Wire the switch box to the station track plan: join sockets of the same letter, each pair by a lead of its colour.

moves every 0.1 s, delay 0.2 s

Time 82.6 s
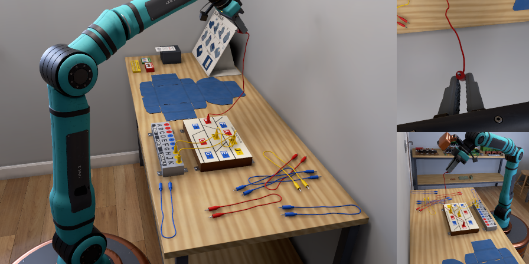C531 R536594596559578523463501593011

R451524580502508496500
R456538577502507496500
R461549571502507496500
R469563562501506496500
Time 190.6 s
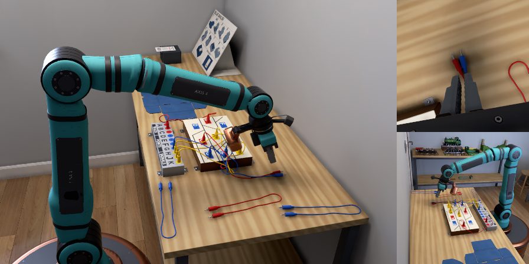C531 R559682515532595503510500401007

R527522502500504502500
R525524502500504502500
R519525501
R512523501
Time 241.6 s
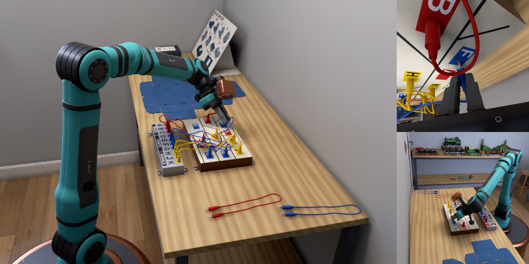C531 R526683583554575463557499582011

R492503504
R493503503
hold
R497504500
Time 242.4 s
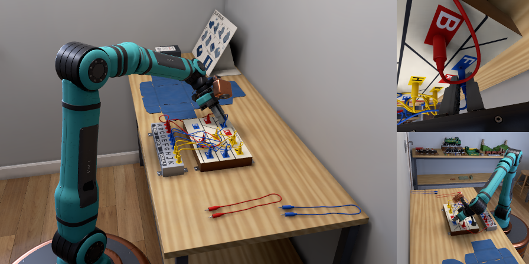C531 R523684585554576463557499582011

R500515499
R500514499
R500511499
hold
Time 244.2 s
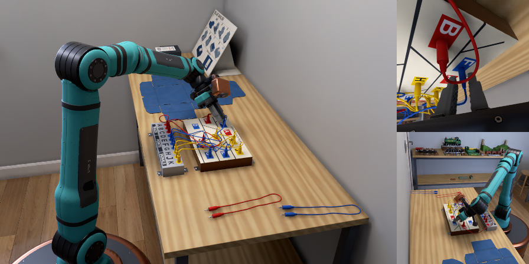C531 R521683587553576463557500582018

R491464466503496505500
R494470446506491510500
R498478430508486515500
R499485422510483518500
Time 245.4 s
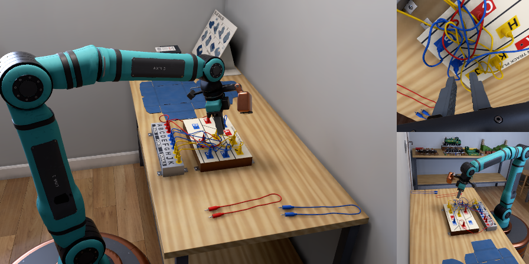C531 R517667534518598496518500598022

R503509420499478526500
R502511420497478527500
R502514421495478526500
R501516424494478526500
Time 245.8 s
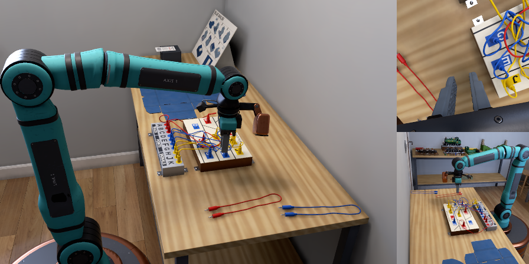C531 R518670512495600500497500600022

R500519431493480523500
R499520441493482520500
R497520455494487515500
R496520467495491510500
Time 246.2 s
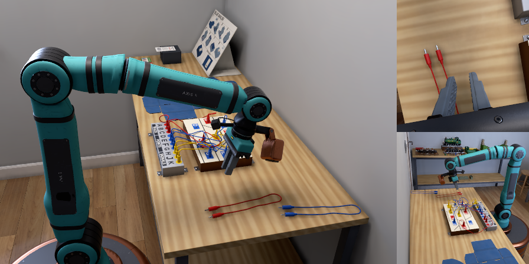C531 R518675487467594491473499596022

R496515480
R496510489
hold
hold
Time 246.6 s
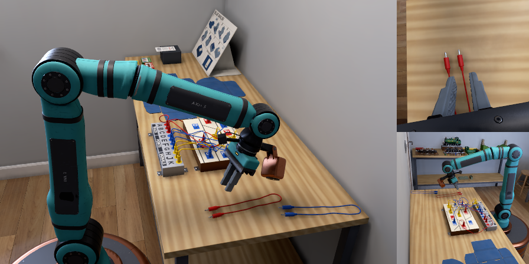C531 R517681477459590484464500593022

R499500500
hold
hold
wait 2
R499499501
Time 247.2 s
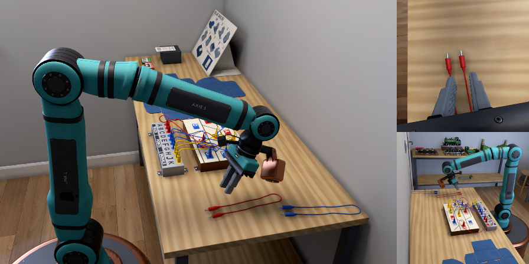C531 R517682476458589483463500593022

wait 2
R495506499500501500500
R491514497500502500500
R486524494500503500500
R484530493500504500500
R483532493
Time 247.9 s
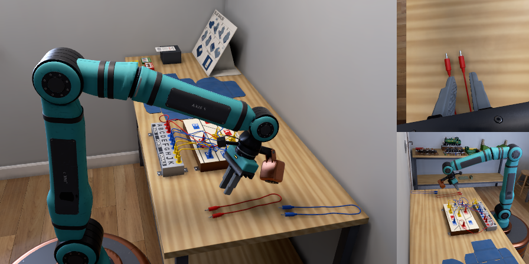C531 R516683476458589483463500593022

R485530495
R487524496
R491516497
R494509498
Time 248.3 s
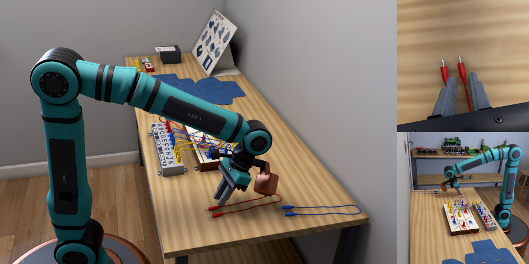C531 R512692474457589485467500594022

hold
hold
R499500500500500500478
R499499500
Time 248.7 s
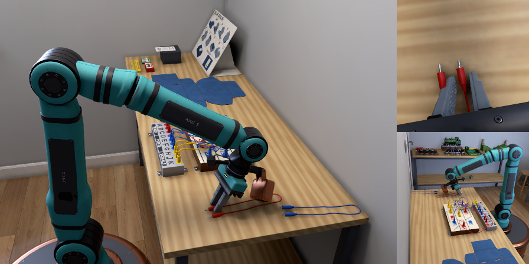C531 R509698473457589485467500594022

hold
hold
hold
hold
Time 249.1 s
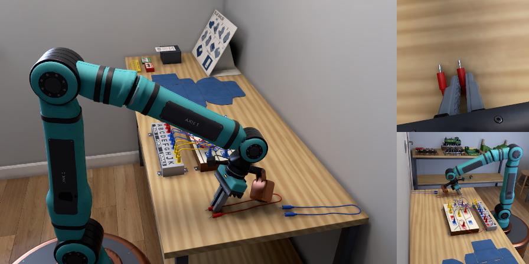C531 R509698473457589485467500594011

R499492501
R499483502
R500469508
R501458516501501499500
R504449532502503495500
R506447547503506491500
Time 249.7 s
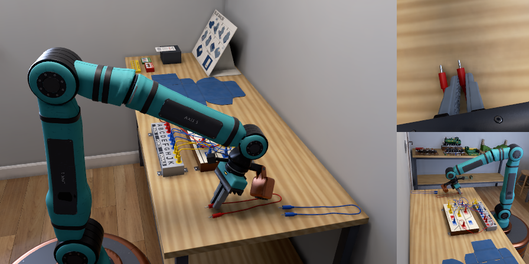C531 R509694473457589485467500594011

R508450560504509486500
R509457568505512483500
R509464573506514479500
R510471576506515477500
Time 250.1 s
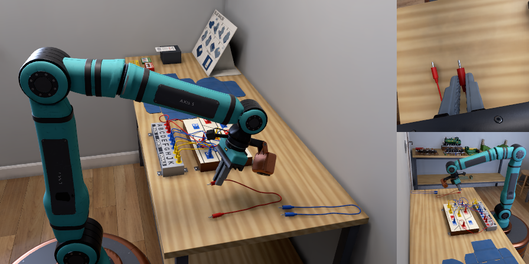C531 R511679485464592488471501596011

R510476578506516475500
R511480579505516474500
R511484579504517473500
R511487579503517472500
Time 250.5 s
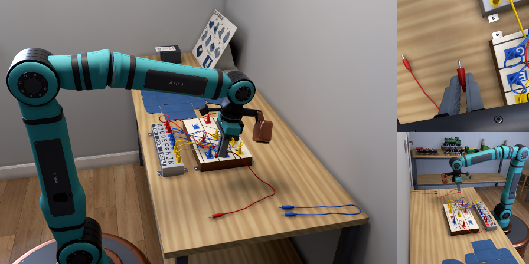C531 R515669508485599496486502599011

R511490579501517472500
R512493579500517471500
R512497578499517471500
R512501577497517471500
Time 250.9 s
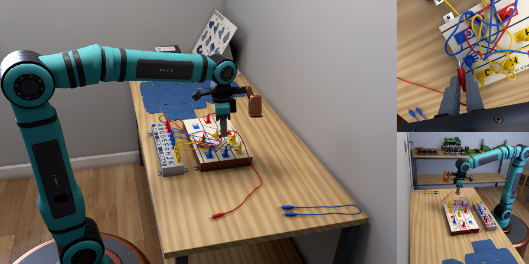C531 R519665529509600498502502600011

R512507574496517471500
R512512569495517472500
R512521556495515475500
R511527541495512480500
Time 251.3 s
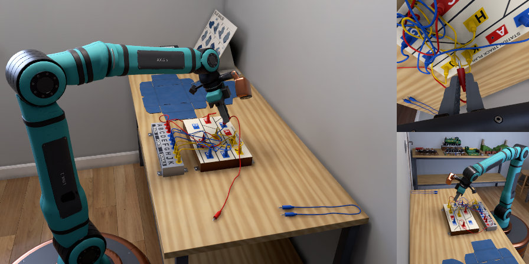C531 R524665555541591488524502597011

R509531522497507487500
R506530508498504493500
R503523499
R502514497
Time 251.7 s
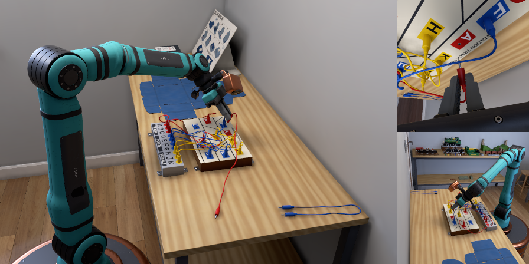C531 R528673570558578476538500593011

hold
hold
hold
hold
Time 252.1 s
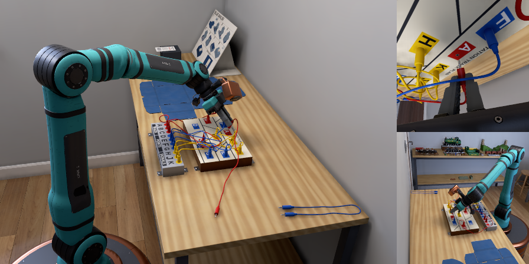C531 R529679570559576475539500592011

hold
hold
R500499498
R500499497
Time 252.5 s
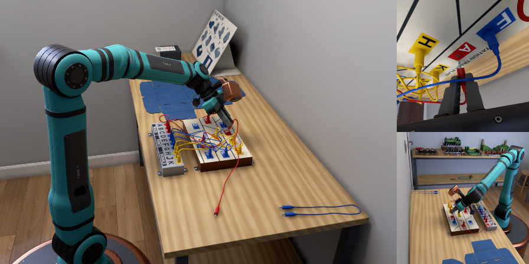C531 R529679570559576475539500592011

hold
hold
hold
hold
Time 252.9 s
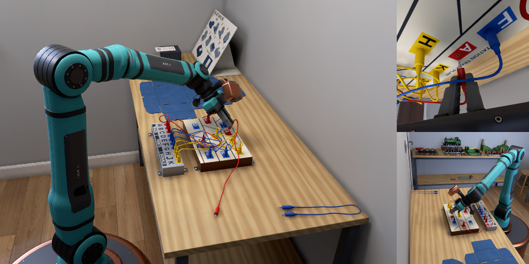C531 R529679569559577475539500592011

R500503499
R501507499
R502509498
R503508498
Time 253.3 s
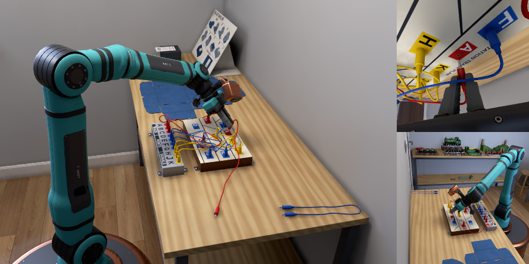C531 R529679569559576475539500592011

R503505498
R502503498
R501503499
R499503499
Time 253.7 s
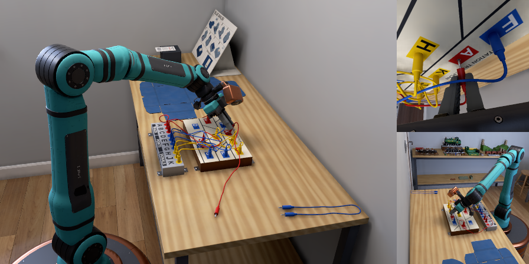C531 R530682569559576475539500592011

R497503500
R495502501
R493503501
R493503502
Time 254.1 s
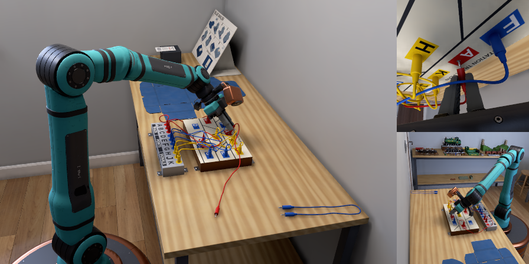C531 R530683569560576475539500592011

R493503502
R493503501
R494503501
R494503501
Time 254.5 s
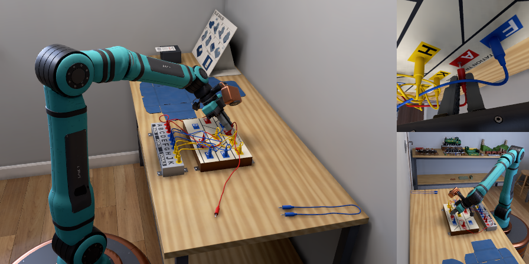C531 R529683569560576474539500592012

hold
R497503500
R498505499
R499508499
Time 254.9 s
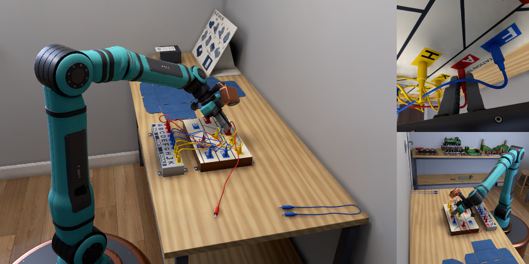C531 R527683570560576475539500592011

R499511499
R500513499
R500513499
R500512499
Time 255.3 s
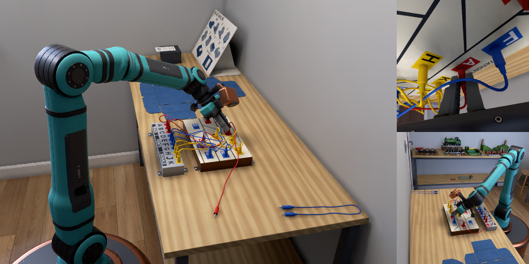C531 R527684570560576475539500592011

hold
R500511499501500502500
hold
hold
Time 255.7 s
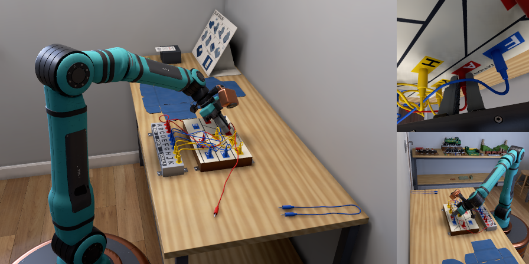C531 R526686570561575474539500592011

hold
R501504498
R501500498501500502510
R500499498501500502507
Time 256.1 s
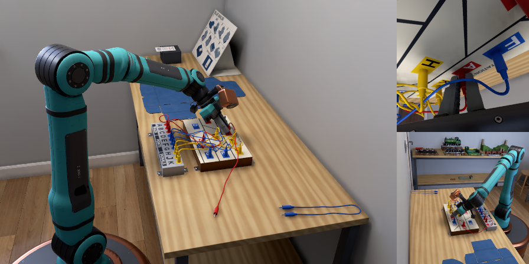C531 R526686570561575475539500592011

hold
hold
R498495499
R495492501
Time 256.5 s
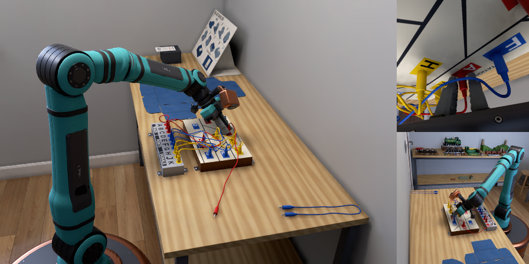C531 R527687570560576475539500592018

R491487503
R485478505
R481471505
R481464499
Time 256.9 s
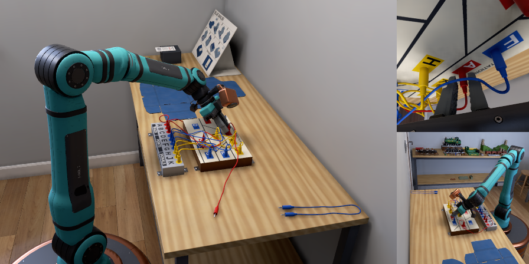C531 R526685570559576475539500592018

R483461489500498501504
R487464473501492505500
R489470458503484510500
R492478445504477515500
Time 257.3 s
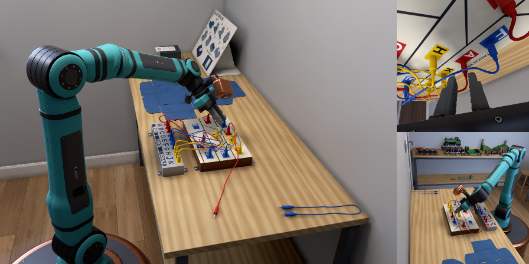C531 R520675571559577475539500592022

R494485439504472519500
R495491438503469521500
R497494438501467522500
R497497439499467522500
